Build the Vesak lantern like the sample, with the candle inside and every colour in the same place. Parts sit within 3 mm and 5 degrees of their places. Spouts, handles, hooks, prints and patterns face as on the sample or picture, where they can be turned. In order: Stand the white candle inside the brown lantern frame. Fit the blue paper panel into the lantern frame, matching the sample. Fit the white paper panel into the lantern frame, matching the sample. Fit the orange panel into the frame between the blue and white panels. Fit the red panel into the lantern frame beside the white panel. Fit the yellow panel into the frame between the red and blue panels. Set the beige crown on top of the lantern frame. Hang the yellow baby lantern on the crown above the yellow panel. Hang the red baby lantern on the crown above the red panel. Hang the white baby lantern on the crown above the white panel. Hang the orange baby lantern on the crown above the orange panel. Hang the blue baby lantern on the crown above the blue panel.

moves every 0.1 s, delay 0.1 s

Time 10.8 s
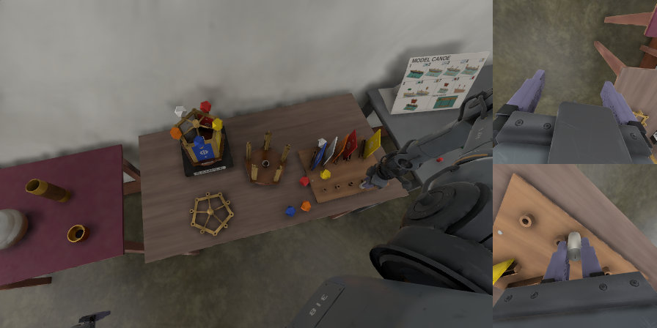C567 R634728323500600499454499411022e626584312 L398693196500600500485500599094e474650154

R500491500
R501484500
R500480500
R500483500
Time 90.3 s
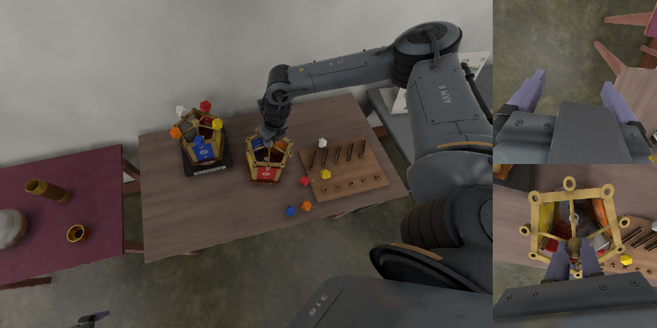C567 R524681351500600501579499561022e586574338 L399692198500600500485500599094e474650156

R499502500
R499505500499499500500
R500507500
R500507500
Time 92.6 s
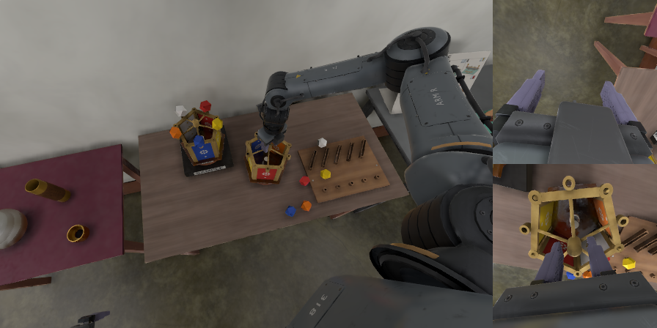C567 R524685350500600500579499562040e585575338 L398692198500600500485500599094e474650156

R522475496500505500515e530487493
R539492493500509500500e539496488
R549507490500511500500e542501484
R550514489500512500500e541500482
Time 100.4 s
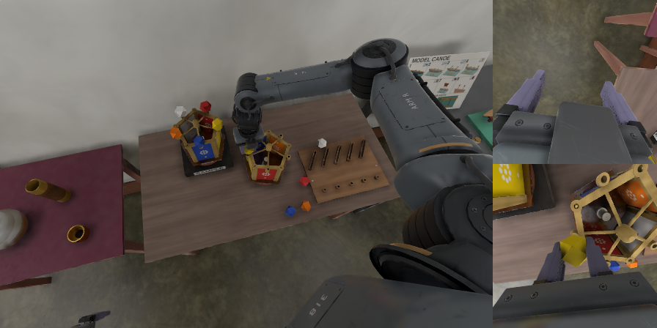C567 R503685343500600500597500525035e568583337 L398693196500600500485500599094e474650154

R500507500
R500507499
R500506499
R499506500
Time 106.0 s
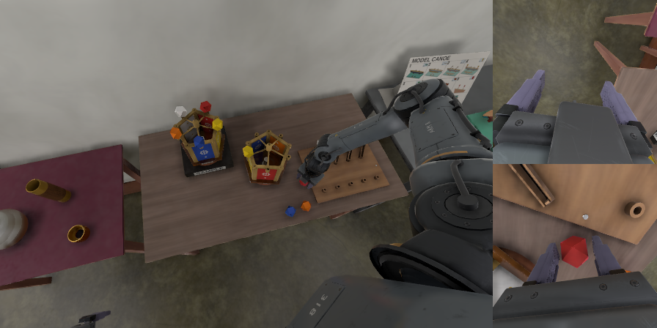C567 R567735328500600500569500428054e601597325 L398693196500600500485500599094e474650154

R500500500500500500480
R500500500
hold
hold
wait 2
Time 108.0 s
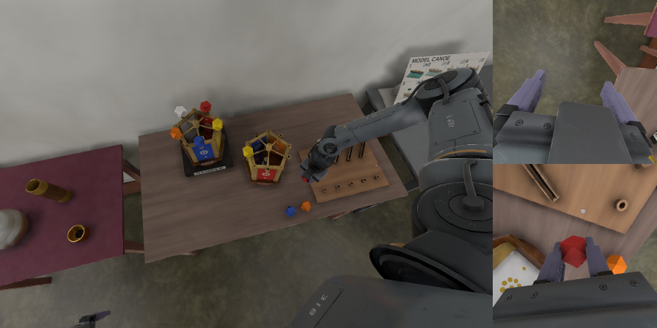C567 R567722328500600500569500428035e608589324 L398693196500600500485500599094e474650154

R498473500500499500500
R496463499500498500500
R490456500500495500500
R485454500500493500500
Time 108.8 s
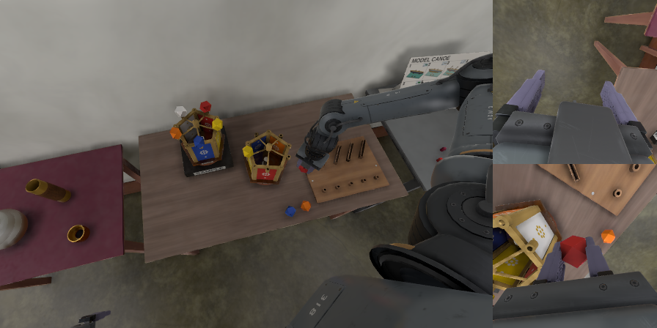C567 R553689328500600500584500446035e614577323 L398693196500600500485500599094e474650154

R462482499500482500500e473502516
R462487499500482500500
R462489499500482500500
R462490499500482500500
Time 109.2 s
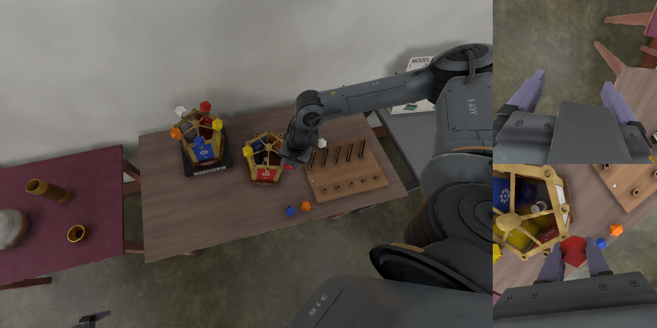C567 R536683327500600500596500471035e601579330 L398693196500600500485500599094e474650154

R464494499500483500500
R467499499500485500500
R478505499500490500500
R490509500500495500500
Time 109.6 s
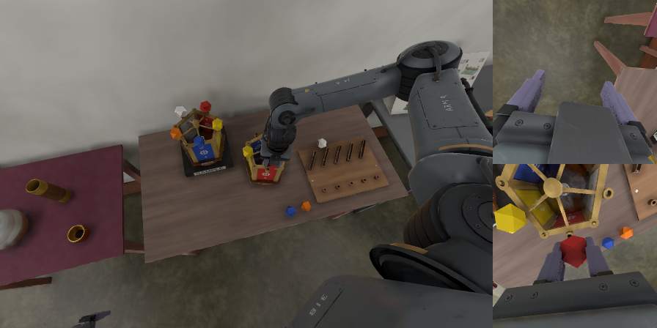C567 R523682327500600500600500492035e589582334 L398693196499600500485500599094e474650154

R498507500
hold
hold
R499503500
R499506500
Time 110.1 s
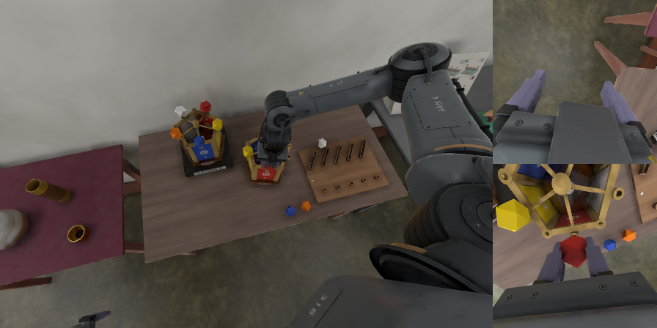C567 R522684327500600500600500494035e588583334 L398693196500600500485500599094e474650154

R500507500
R500507501
R500507500
R500506499
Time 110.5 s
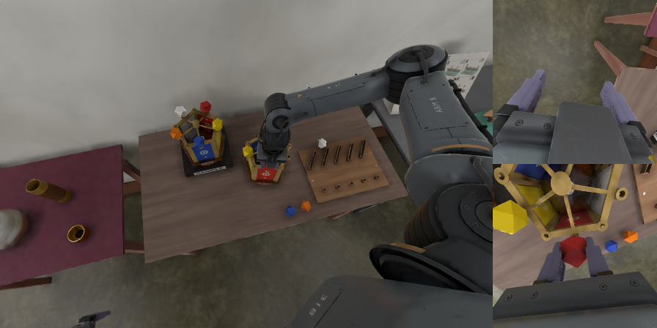C567 R522687327500600500600500493035e587584334 L398693196500600500485500599094e474650154

R500506500
R500507501
R500506500
R500505500
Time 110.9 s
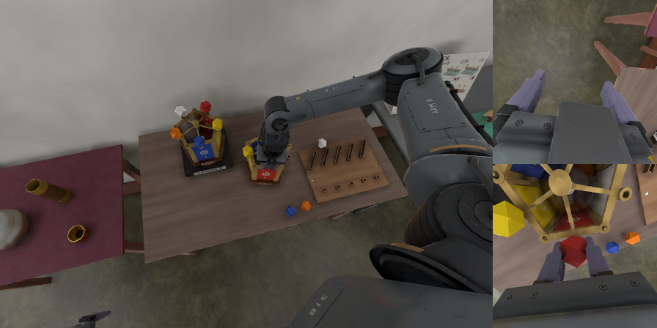C567 R522690327500600500600500493035e586586334 L398693196500600500485500599094e474650154

hold
R501501500
hold
hold
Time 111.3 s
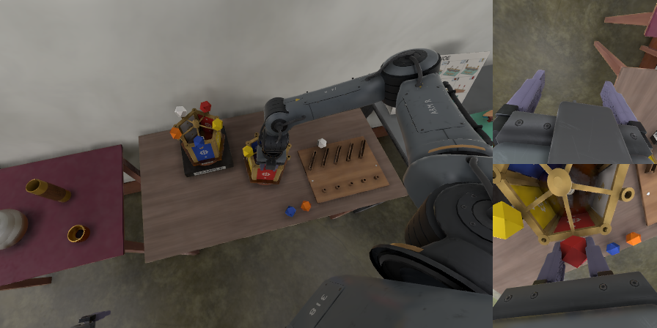C567 R522691327500600500600500493035e586586334 L398693196500600500485500599094e474650154

R500501500500500500519
hold
hold
hold
hold
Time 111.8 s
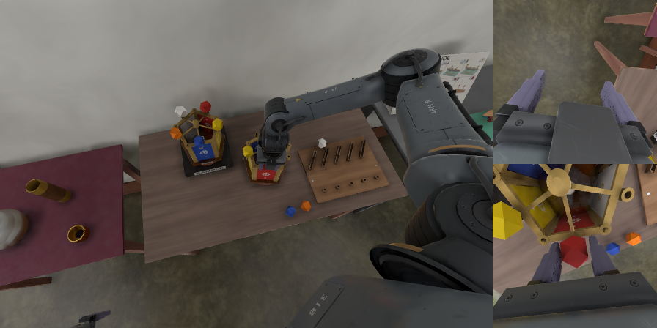C567 R522691327500600500600500493054e586586334 L398693196500600500485500599094e474650154

hold
R500496500
R500491500
R501481501e504490501
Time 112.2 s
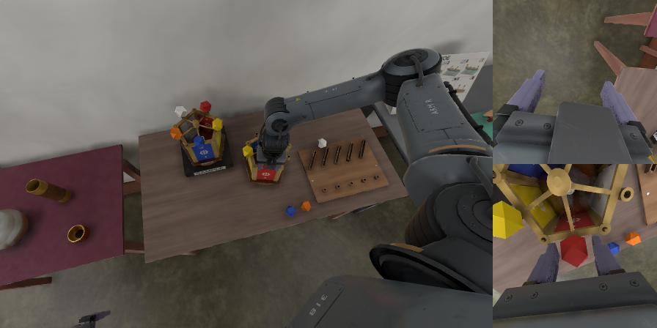C567 R522689327500600500600500493054e587585334 L398693196500600500485500599094e474650154

R504469502e509483501
R513470509500499500494
R528484520
R539497526
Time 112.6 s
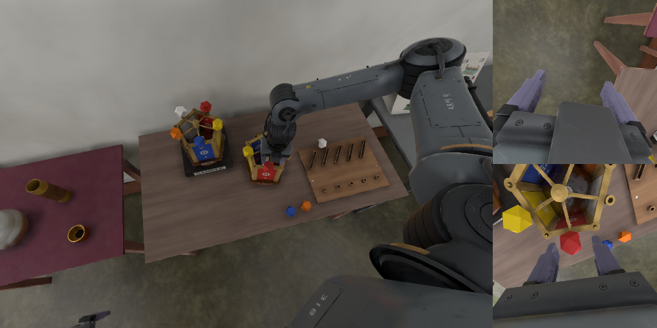C567 R528678331500600501600500494050e595579332 L398693196500600500485500599094e474650154

R541506529500499500500
R540511529
R540513528500499500500
R540514528500499500500
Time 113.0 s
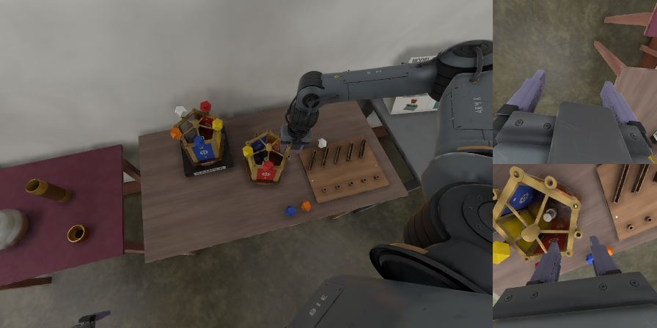C567 R546682344500600500600500496048e608576327 L398693196500600500485500599094e474650154

R539515528500499500500
R539515528500499500500
R539515528
R539516528501499500500
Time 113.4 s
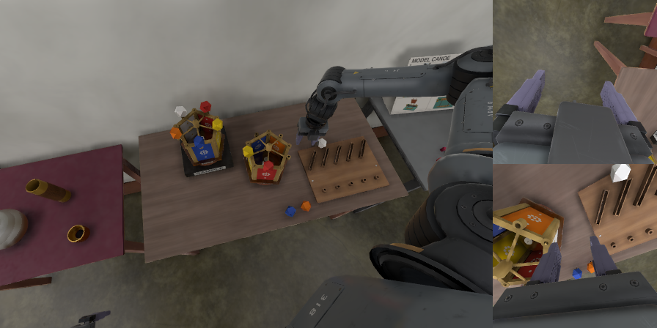C567 R563689356500600500600500497048e613576324 L398693196500600500485500599094e474650154

R539517527501498500500
R538519527
R536521527500499500500
R534526525e487509507
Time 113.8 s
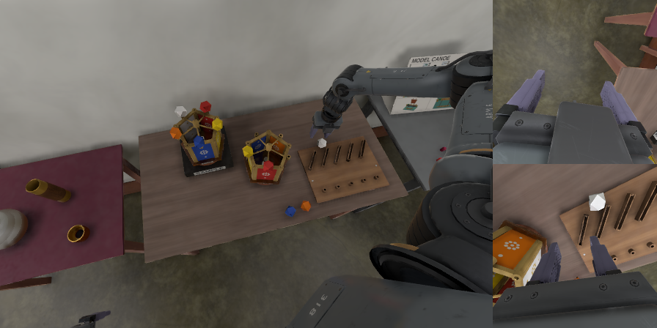C567 R580697368500600500600500499048e613578324 L398693196500600500485500599094e474650154

R532531522
R525534519501499500500
R518537512
R510533507
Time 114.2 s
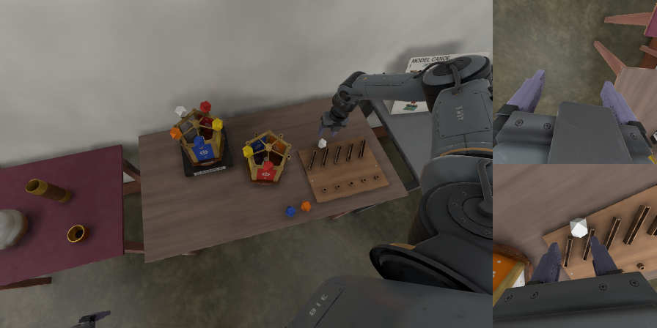C567 R592712377500600500600500500048e604587327 L398693196500600500485500599094e474650154

R504524503
R501513501
hold
hold
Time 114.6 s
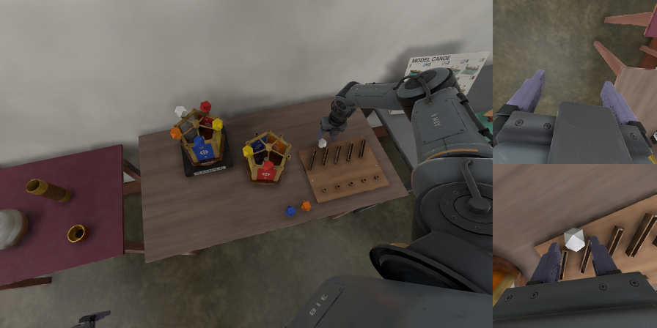C567 R593719377500600500600500500048e600592327 L398693196500600500485500599094e474650154

R500500500
hold
R499503500
R499507500
R498512499
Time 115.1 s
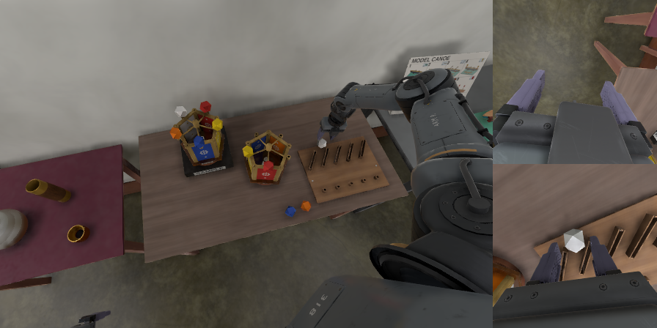C567 R593721377500600500600500500048e599594327 L398693196500600500485500599094e474650154

R499516499
R499518500
R499518500
R500517500
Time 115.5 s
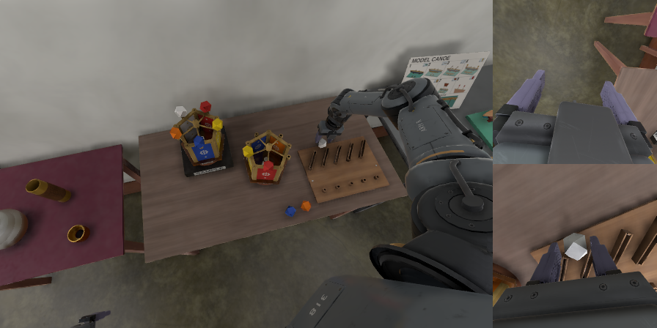C567 R592728377500600500600500500048e594601326 L398693196500600500485500599094e474650154

R500514500
R500509500
hold
hold
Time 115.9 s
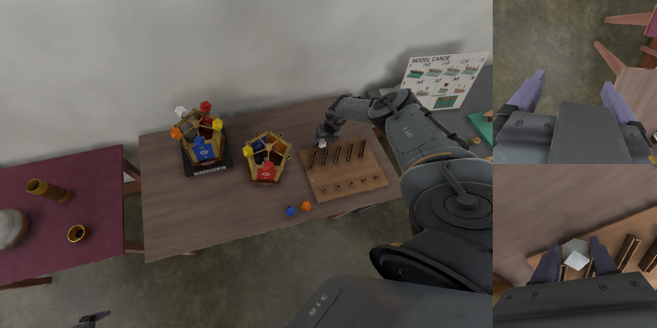C567 R592732377500600500600500500048e590605325 L398693196500600500485500599094e474650154

R501499501500501500486
hold
hold
hold
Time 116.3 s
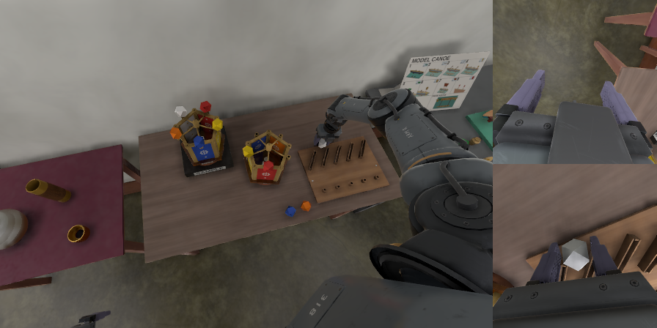C567 R592732377500600500600500500048e590605325 L398693196500600500485500599094e474650154

hold
hold
R500500500500499500497
R500500500
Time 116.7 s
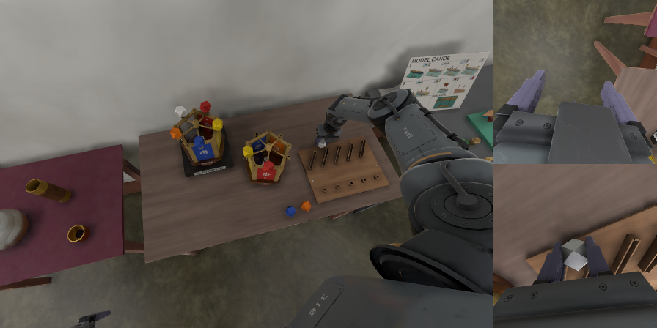C567 R592732377500600500600500500035e590605325 L398693196500600500485500599094e474650154

R500500500500500500500
R500496500
R500491500
R500484501
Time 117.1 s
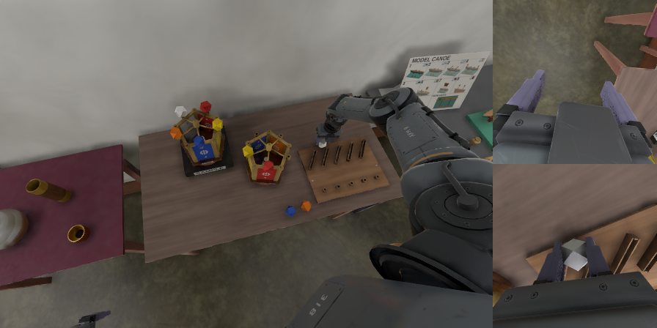C567 R592730377500600500600500500035e592603326 L398693196500600500485500599094e474650154

R500480500
R500483500
R500489499
R499495499
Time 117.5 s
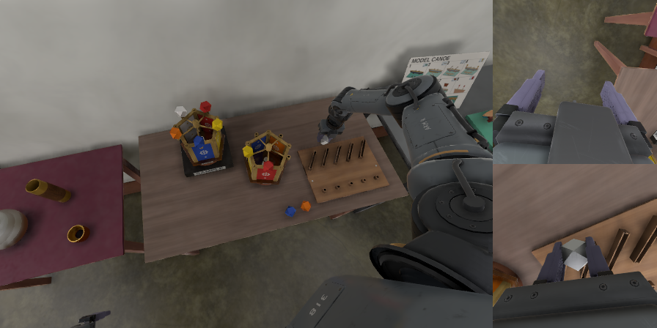C567 R592723377500600500600500500035e597596327 L398693196500600500485500599094e474650154

R500498500
hold
hold
R499495499
R497488498500501500500
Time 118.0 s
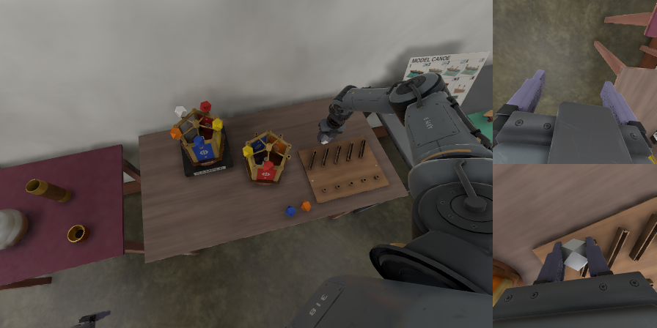C567 R592723377500600500600500500035e598595327 L398693196500600500485500599094e474650154

R491479494500502500500
R484472488500504500500
R477469483500506500500
R472470479499506500500
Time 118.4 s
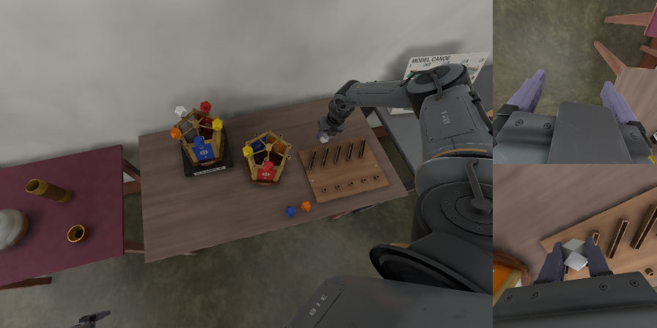C567 R587712373500600501600500495035e607585326 L398693196500600500485500599094e474650154

R468471477499507500500
R467473476500507500500
R467474476500507500500
R467475476499508500500
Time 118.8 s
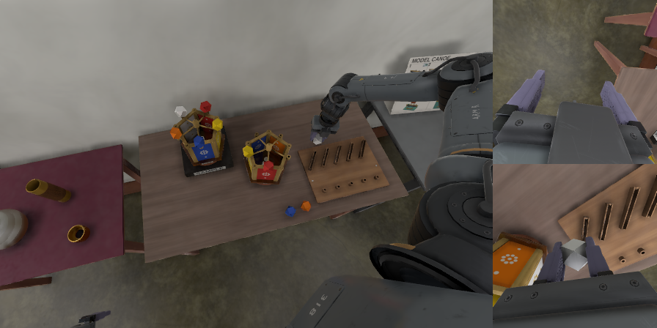C567 R573700363500600501599500485035e612579324 L398693196500600500485500599094e474650154

R466475476499508500500
R466476475500508500500
R466477475500508500500e495495504
R466478475499507500500e490495507
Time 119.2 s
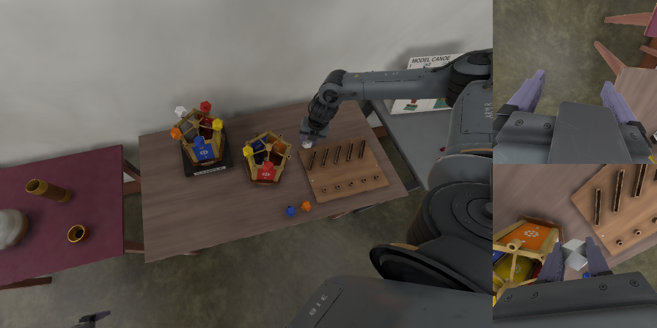C567 R558689352500600501596500473035e612576324 L398693196500600500485500599094e474650154

R467482476499507500500e489499507
R471489478500507500500
R482499486
R491505494499502500500
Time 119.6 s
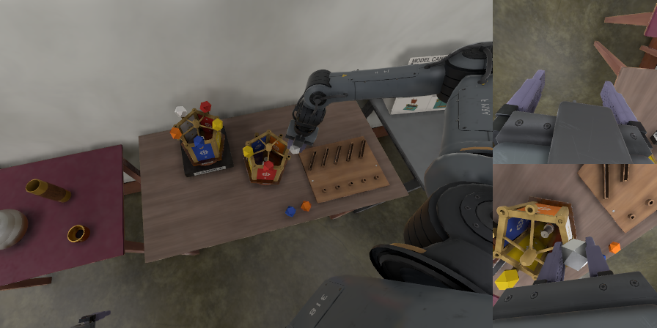C567 R545682342500600501593500464035e607577327 L398693196500600500485500599094e474650154

R497505498
hold
hold
hold
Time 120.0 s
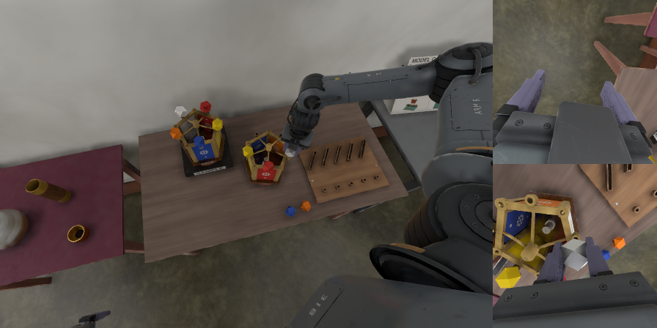C567 R544684341500600500593500462035e606578328 L398693196500600500485500599094e474650154

R501503501
R501506501
R500507500
R500507500
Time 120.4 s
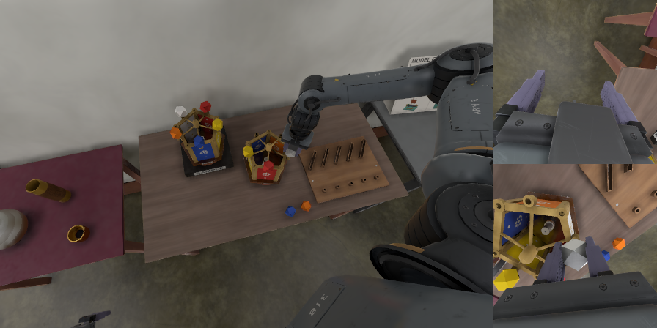C567 R544686342500600500593500462035e605578328 L398693196500600500485500599094e474650154

R500507500
R500507500
R500506500
R500506500
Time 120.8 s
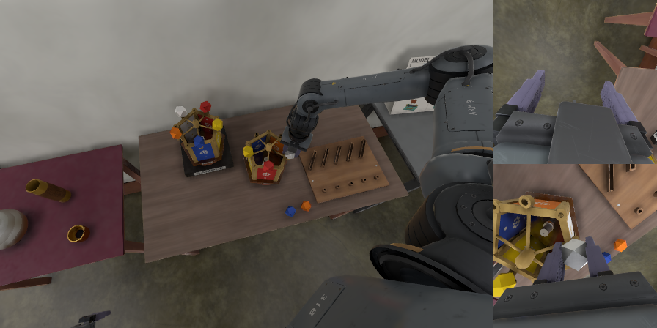C567 R544689342500600500593500462035e605579328 L398693196500600500485500599094e474650154

R500506500
R500505500
R500503500
hold
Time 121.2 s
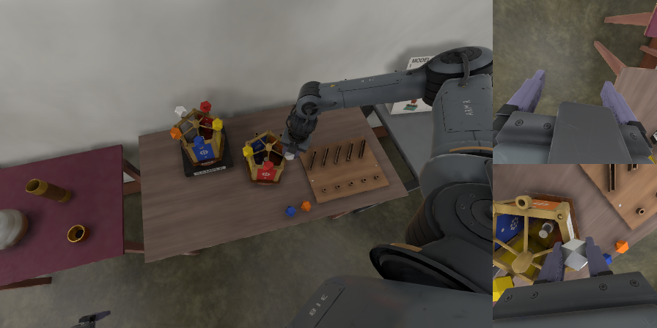C567 R544690342500600500593500462035e604580328 L398693196500600500485500599094e474650154

hold
R500502500500500500513
hold
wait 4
R500497500
